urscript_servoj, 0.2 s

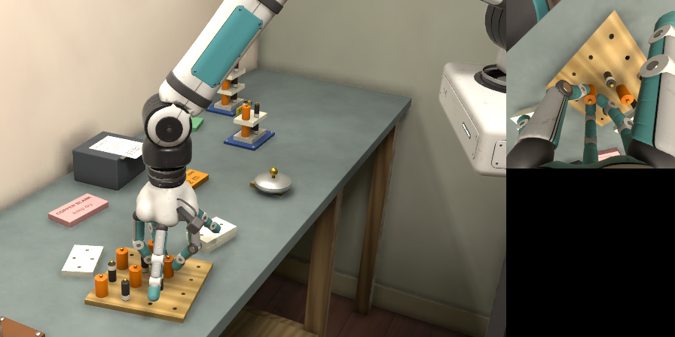R joints -16 58 87 0 35 34, 621 164 41, 0 0 -100, 95 -30 0, 15, tips 0 -16 146, 112 -37 130, 9 12 146, -9 13 146, -111 -36 131. Torso joints 778. Camera 437 1116 673, 5 -90 -43, -100 -8 5
servoj([-0.2835, 1.0039, 1.5246, -0.0027, 0.6138, 0.5926])
rq_move(230)
set_thumb([0.000, -0.016, 0.146])
set_index([0.112, -0.037, 0.130])
set_middle([0.009, 0.012, 0.146])
set_ring([-0.009, 0.013, 0.146])
set_little([-0.111, -0.036, 0.131])
set_torso([0.778])

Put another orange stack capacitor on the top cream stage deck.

servoj([-0.2837, 0.9954, 1.5285, -0.0026, 0.6179, 0.5927])
rq_move(254)
set_thumb([0.000, 0.004, 0.132])
set_index([0.104, -0.034, 0.137])
set_middle([-0.002, -0.003, 0.135])
set_ring([0.002, -0.003, 0.134])
set_little([-0.104, -0.034, 0.137])
